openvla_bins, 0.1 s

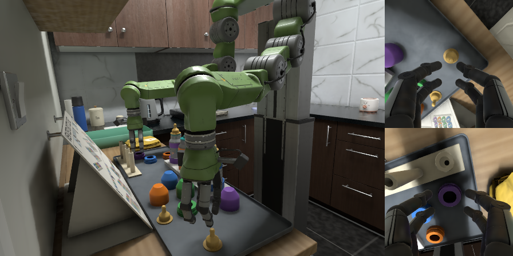R -248 90 1023, 5 97 22, -21 -21 96, 57, tips 18 -37 147, 18 36 146, -18 36 146, -18 -36 147. L 24 178 472, 6 97 24, -36 24 -90, 25, tips 18 20 146, 18 -20 146, -18 -21 146, -18 21 146. Base. Camera 354, -5 -97 -22

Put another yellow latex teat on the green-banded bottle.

128 128 128 128 128 128 115 128 128 128 128 128 128 128 128 128 128 128 128 128 128 128 128 128 128 49 128 128 128 128 128 128 128 128 128 128 128 128 128 128 128
